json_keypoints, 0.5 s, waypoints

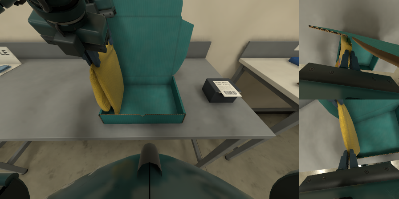R 389 155 251, 48 15 -87, 1 -99 -17, 6. L 553 158 257, 11 -11 -99, 1 -99 11, 6. Base. Head 0 45. Camera 111 0 380, 71 0 -71, 0 -100 0
{"right": {"points": [331.8, 137.0, 354.5, 389.0, 168.3, 252.8, 389.3, 142.4, 248.5]}, "left": {"points": [539.8, 171.0, 375.2, 552.9, 145.3, 258.0, 552.7, 171.2, 255.2]}, "base": [0.0, 0.0, 0.000], "head": [-0.001, 0.787]}

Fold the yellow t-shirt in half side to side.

{"right": {"points": [331.8, 142.2, 355.5, 388.9, 172.8, 253.7, 389.4, 147.9, 249.6]}, "left": {"points": [540.2, 175.4, 376.1, 553.8, 151.1, 258.7, 553.3, 176.6, 256.1]}, "base": [0.2, 0.2, 0.000]}
